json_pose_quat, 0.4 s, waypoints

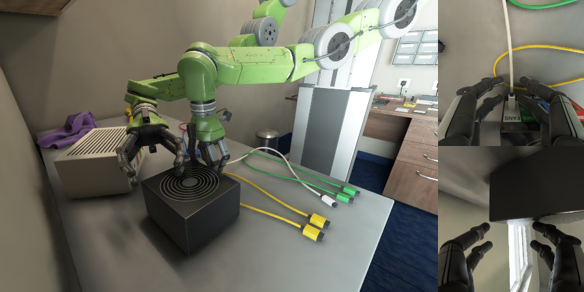R 707 -97 116, 39 80 -46, -89 45 1, 72, tips 19 -43 147, 18 45 147, -18 43 146, -18 -42 146. L 552 -105 53, -5 1 -100, 7 100 1, 25, tips 19 21 146, 18 -20 146, -18 -21 146, -18 21 146. Base. Camera 872 231 325, -67 -62 -41, -68 74 -2
{"right": {"position": [0.707, -0.097, 0.116], "rotation": [0.441, -0.445, 0.728, 0.278], "gripper": 0.072, "thumb": [0.019, -0.043, 0.147], "index": [0.018, 0.045, 0.147], "middle": [-0.018, 0.043, 0.146], "ring": [-0.018, -0.042, 0.146]}, "left": {"position": [0.552, -0.105, 0.053], "rotation": [0.025, -0.034, -0.999, -0.005], "gripper": 0.025, "thumb": [0.019, 0.021, 0.146], "index": [0.018, -0.020, 0.146], "middle": [-0.018, -0.021, 0.146], "ring": [-0.018, 0.021, 0.146]}, "base": [0.000, 0.000, 0.000]}

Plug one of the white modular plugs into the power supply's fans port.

{"right": {"position": [0.704, -0.095, 0.112], "rotation": [0.440, -0.451, 0.728, 0.270], "gripper": 0.071, "thumb": [0.019, -0.043, 0.146], "index": [0.018, 0.043, 0.148], "ring": [-0.018, -0.043, 0.146]}, "left": {"position": [0.554, -0.104, 0.058], "rotation": [0.026, -0.034, -0.999, -0.005], "gripper": 0.028, "thumb": [0.019, 0.023, 0.146], "index": [0.018, -0.022, 0.146], "middle": [-0.018, -0.022, 0.146], "ring": [-0.018, 0.022, 0.146]}}
